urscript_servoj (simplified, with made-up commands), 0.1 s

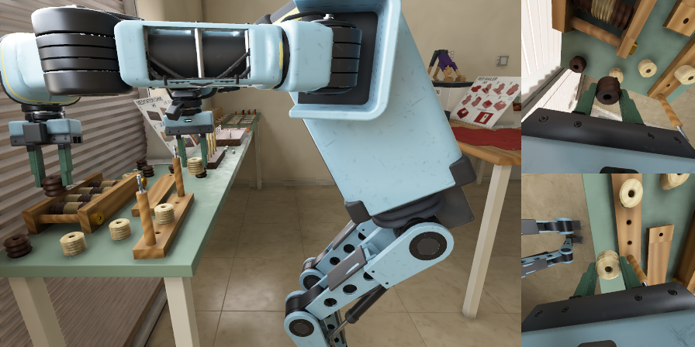R joints 114 -3 -88 95 87 -93 -10, 385 101 913, 0 -1 -100, 95 30 0, 40. L joints 120 36 -95 74 -94 97 -35, 601 302 926, -6 20 -98, -95 -31 -1, 40. Torso joints 399. Base. Camera 59 754 1109, 22 -92 -32, -98 -22 -5
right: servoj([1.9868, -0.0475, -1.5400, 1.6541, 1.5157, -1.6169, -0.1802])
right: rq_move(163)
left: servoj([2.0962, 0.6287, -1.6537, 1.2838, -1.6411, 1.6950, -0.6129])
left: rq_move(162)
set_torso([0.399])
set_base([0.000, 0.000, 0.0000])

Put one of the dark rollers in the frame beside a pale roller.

right: servoj([1.9872, -0.0449, -1.5394, 1.6584, 1.5158, -1.6169, -0.1784])
right: rq_move(187)
left: servoj([2.0972, 0.6286, -1.6535, 1.2874, -1.6411, 1.6962, -0.6096])
left: rq_move(188)
set_base([0.000, 0.025, -0.0256])
